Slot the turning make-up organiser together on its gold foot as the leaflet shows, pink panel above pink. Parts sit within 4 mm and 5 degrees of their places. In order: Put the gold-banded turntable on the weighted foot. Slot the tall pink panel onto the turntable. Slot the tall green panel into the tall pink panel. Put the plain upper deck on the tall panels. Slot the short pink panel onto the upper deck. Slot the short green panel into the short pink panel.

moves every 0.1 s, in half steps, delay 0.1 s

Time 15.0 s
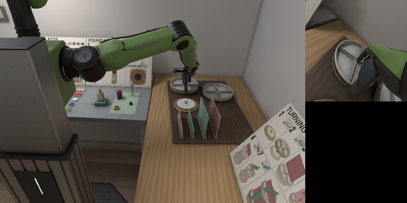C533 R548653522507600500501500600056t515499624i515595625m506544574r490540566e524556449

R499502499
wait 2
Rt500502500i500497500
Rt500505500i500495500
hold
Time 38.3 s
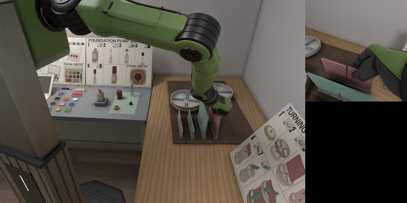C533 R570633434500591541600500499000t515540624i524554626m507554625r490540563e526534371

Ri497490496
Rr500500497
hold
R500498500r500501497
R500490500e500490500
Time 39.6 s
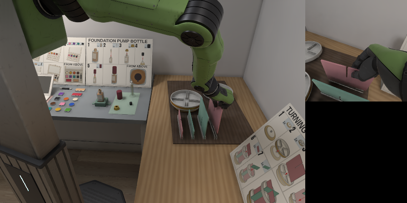C533 R570624434500591541600500499000t515540624i524553626m506554625r490543556e526525371

hold
R498488510500504494500
R498474518500508489500
R491456531502514482500e504494510
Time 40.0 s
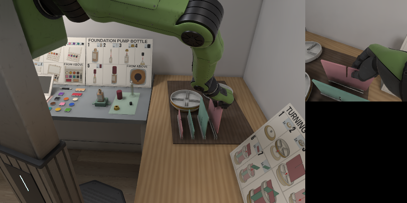C533 R570624434501591540600500499000t515540624i524553626m506554625r490543556e527525371

R481442541503516477500e507492513
R470432547505514479500e508488517
R466428549509512480500e497510494
R463428551510510485500e480552467
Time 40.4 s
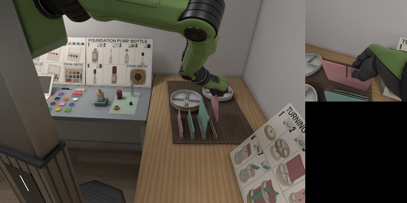C533 R567612442519589541598485487000t515540624i524553626m506554625r490543556e528522374

R460432551512508489500e470582460
R460436557513506493500
R459442564513506499500
R457452571511506503500
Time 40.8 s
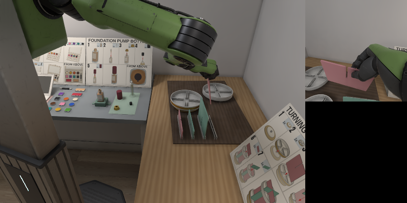C533 R559598453530583546595477479000t515540624i524553626m506554625r490543556e522538367

R457462577510506510500
R458478581504504516500
R460494582498500521500
R467522570492498524500
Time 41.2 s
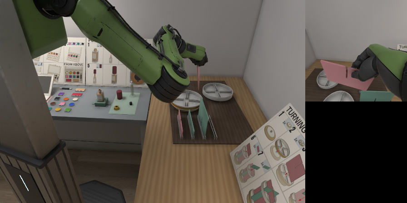C533 R550590467528582550595484474000t515540624i524553626m506554625r490543556e510569379

R475544552488496522500
R487548527490496515500
R497536508494498508500
R500518500
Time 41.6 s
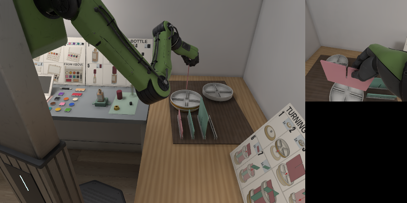C533 R543597481512589543597499476000t515540624i524553626m506554625r490543556e500583397

hold
hold
R503488500501502499500
R504478499501504499500
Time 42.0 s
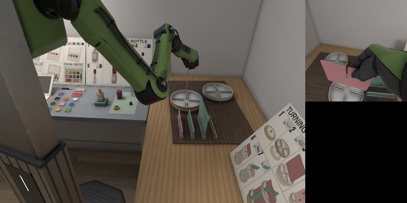C533 R543600481510590543597500477000t515540624i524553626m506554625r490543556e499583397

R503482500
R500492500
hold
hold
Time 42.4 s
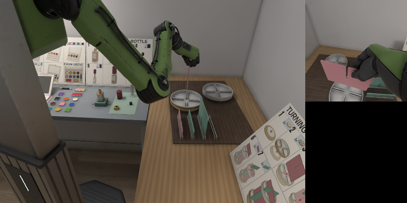C533 R544597481512590543597499475000t515540624i524553626m506554625r490543556e500582398

R500492500501500499500
R500486497500500497500
R500488497499500499500
R500496500
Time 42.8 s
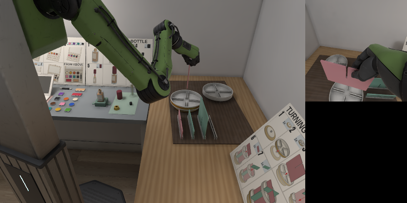C533 R544595480513589543597498475000t515540624i524553626m506554625r490543556e501582398

hold
hold
hold
R499508499t503515495i497489496e501510501
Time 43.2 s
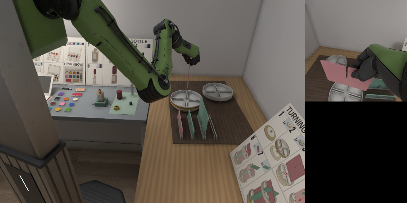C533 R544595480513590542597498475000t515540624i524553626m506554625r490543556e501582399

R500524500e501526501
R499538501e500538500
R499548501e499544499
R499554501e497546497
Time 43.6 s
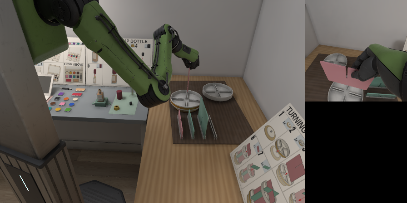C533 R544601480513590543597498475000t515539625i524553626m506554625r490543556e501587398

R500550500e499546499
R499544501e500544500
R499542501e500544500
R499540501e501544501
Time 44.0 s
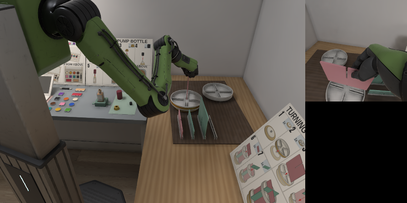C533 R544612480512590543597498475000t515539625i524553626m506554625r490543556e501597398

R499528501e504538504
hold
hold
R499500499
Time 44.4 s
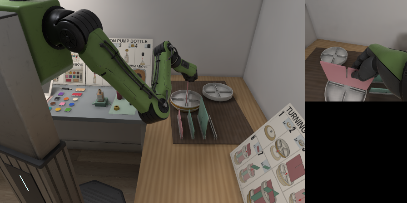C533 R544617481513590543597498475000t515539625i524553626m506554625r490543556e501605399

hold
hold
R500498500
R500494500
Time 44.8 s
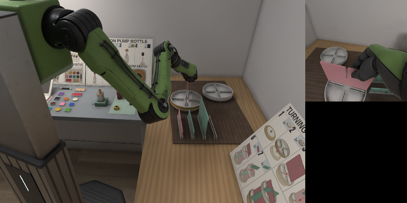C533 R544617480513590542597498475000t515539625i524553626m506554625r490543556e501604399

R500486500e500486500
R500484500e499484499
hold
hold
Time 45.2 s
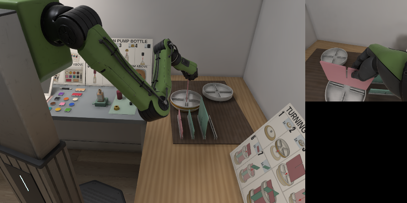C533 R544615480513590542597498475000t515539625i524553626m506554625r490543556e501602399

hold
hold
hold
R500510500501502501500
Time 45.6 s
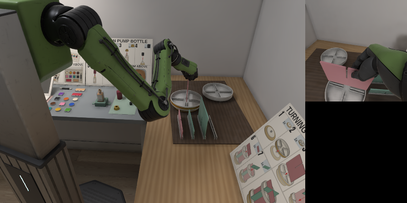C533 R544615480513590542597498475000t515539625i524553626m506554625r490543556e501602399

R501522499503504503500
hold
R500504500
R499500501
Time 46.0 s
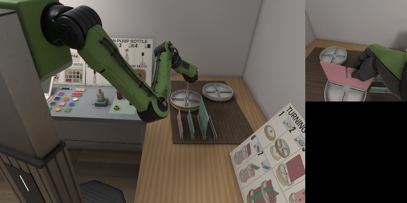C533 R544618480512589543596500473000t515539625i524553626m506554625r490543556e500603398

hold
hold
R497502500501500501500
R496504501
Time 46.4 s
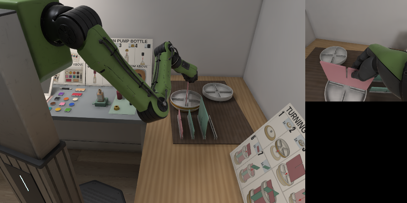C533 R544618480512589543596500473000t515539625i524553626m506554625r490543556e500603398

hold
R499500501
hold
hold
R500504500
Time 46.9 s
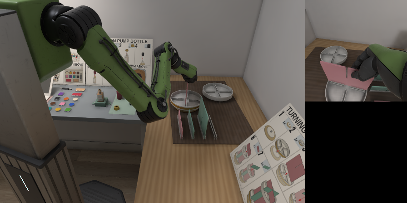C533 R544619480512589544596501473000t515539625i524553626m506554625r490543556e500603398

R500516500e500518500
R499530501t504516494m500494497e501534501
R499536501e500540503
R499528501e501530501
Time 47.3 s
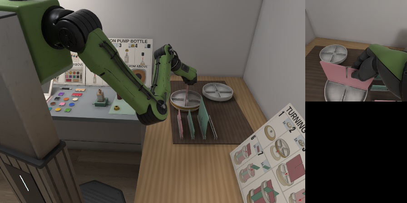C533 R544622480512589544596501473000t515539625i524553626m506554625r490543556e500606398

hold
hold
hold
hold
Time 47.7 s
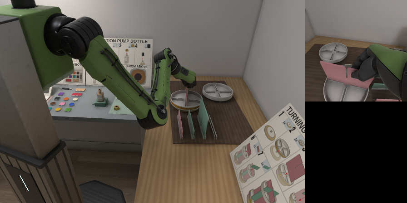C533 R544626481512589544596501473000t515539625i524553626m507554625r490543556e500610398

hold
Rt502508498i499495498m499497499
Rt499500500i500499500m500499500
R500500500t500499500i500502500m500501500
Rt500498500i500503500m500503500
Rt500497500i500504500m500504500
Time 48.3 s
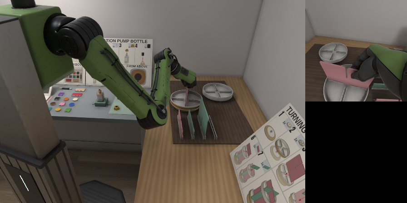C533 R544626481512589544596501473003t515537625i524554626m507555625r490543556e500610398

Rt500493499i500509500m500508500r500499502
Ri500507500m500505500r500499505
Rt500497499r500499505
Rt500499500r500499506
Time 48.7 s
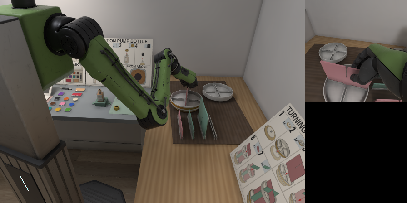C533 R544626481512589544596501473016t515531624i524562626m507562625r490542559e500610398

Ri500500499r500499505
Rr500499504
hold
Rr500500502
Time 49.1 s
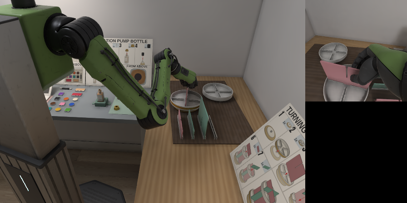C533 R544626481512589544596501473017t515531624i524562625m507562625r490540565e500610398

hold
Rr500500501
R500498500
R500488500e500488500
R500472500e500470500
R500458500e500458500
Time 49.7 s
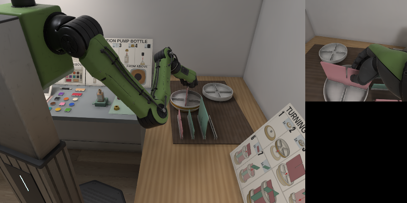C533 R544624481512589544596501473017t515531624i524562625m507562625r490540566e500609398

R499448499e501454501
R500446500e503454503
R500450500e501454501
R500454500e501456501
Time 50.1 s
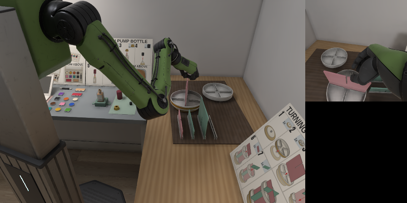C533 R544614481512589544596500473017t515531624i524562625m507562625r490540566e500600398

R500454500e500456500
R500456500e500456500
R500454500e500456500
R500454500e500456500
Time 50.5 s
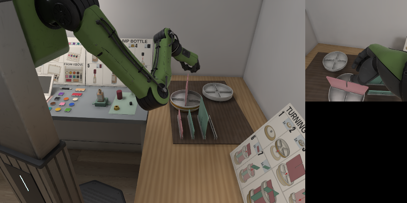C533 R544603481512589544596500473017t515531624i524562625m507562625r490540566e500590399

R500458500e499456499
R501470499e497460494
R499484499e499476496
hold
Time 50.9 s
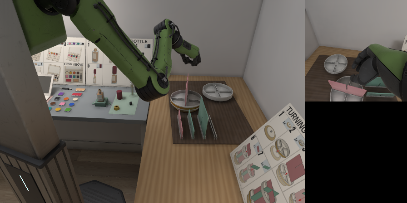C533 R544595481512589544596501473017t515531624i524562625m507562625r490540566e500580398

R500500500
hold
hold
hold
R502500493493500501500
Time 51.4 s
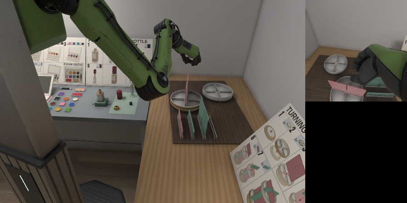C533 R544595480512589544596501473017t515531624i524562625m507562625r490540566e500579398

R505504485486500502500
R512512475477498502500
R516518465470496501500
R519520459467494501500
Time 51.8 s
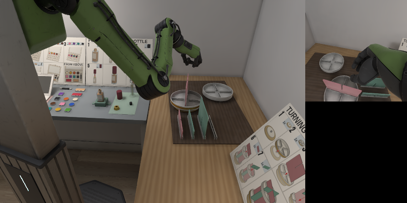C533 R544596478511592537596499473017t515531624i524562625m507562625r490540566e501579399

R518520458467494503500
R518524458467494503500
R520526457469492505500
R518528455467492506500
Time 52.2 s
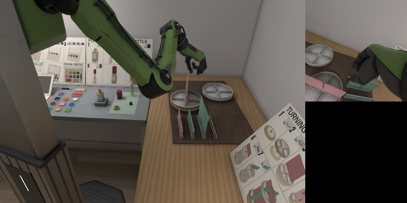C533 R549601467508599512598495479017t515531624i524562625m507562625r490540566e503577398

R520532454467492506500
R521538452470490506500
R520544454472488508500
R520554454473486509500
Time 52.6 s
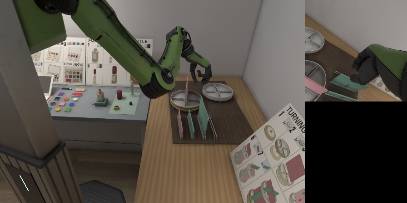C533 R553609457503599489599495487017t515531624i524562625m507562625r490540566e504576395

R520564457477484508500
R512554472487488507500
R503538486496492504500
R499518496
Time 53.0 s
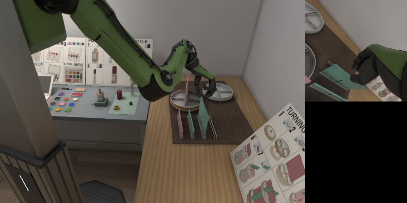C533 R557621447499596472600500497017t515531624i524562625m507562625r490540566e503576393

hold
hold
R503498500
R506498500501500499500
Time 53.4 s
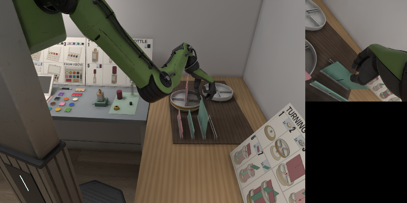C533 R557623447499596472600500499017t515531624i524562625m507562625r490540566e502577392

hold
hold
R500500500
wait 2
R500510500e500510500
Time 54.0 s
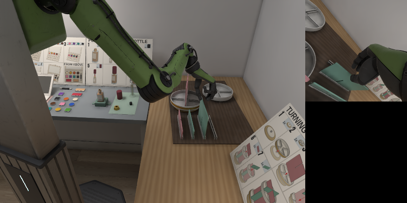C533 R557623447500596473600500499017t515531624i524562625m507562625r490540566e502577392

R500526500e500526500
R499540501e500538500
R500542503e500542500
R501536501e501540501
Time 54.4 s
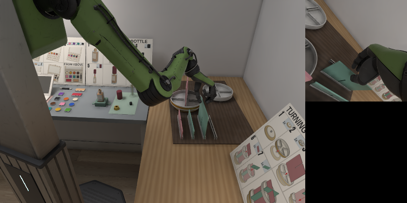C533 R557628447500596473600500499017t515531624i524562625m507562625r490540566e502581392

R500520500e503524500
hold
hold
hold
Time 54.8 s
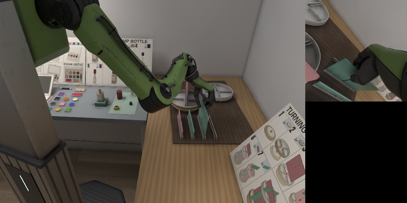C533 R558633447500596473600500499017t515531624i524562625m507562625r490540566e502587392

hold
Rt500501500m500499500
Rt500505500i500496500m500495500
hold
Rt500505500i500496500m500495500
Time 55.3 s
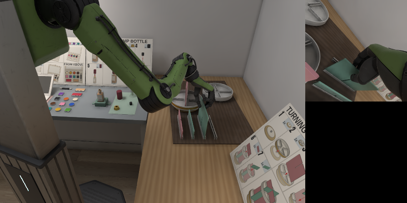C533 R558633447500596473600500499012t515533624i524560625m507559625r490540566e502587392

Rt500505500i500496500m500495500
Rt500504500i500496500m500495500
Rt500504500i500496500m500495500
Rt500500499i500495500m499500499
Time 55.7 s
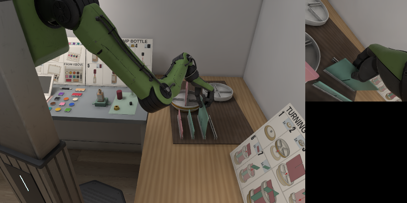C533 R558633447500596473600500499002t515538625i524556625m507554626r490540566e502587392

Rt500500499i500495500
Rt501507498i499499499m499496498r500500499
Rt501515496i498498498m500493498r500500497
Rt502520494i498495497m500491497
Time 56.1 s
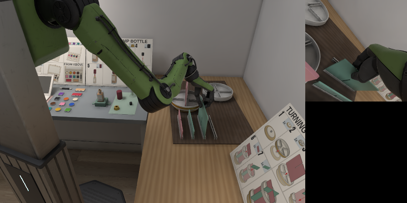C533 R558633447500596473600500499001t515538624i524553625m506553625r490540566e502587392

Rt502518494r500500497
Rt502516494m499490495r500500497
Ri498493497r500500497
Rr500500497
